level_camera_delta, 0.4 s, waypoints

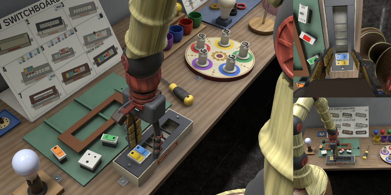R -13 688 557, 0 100 0, 78 0 -63, 57. Camera 1533, -1 68 73, 100 1 0

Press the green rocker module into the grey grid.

R495489502500498500501
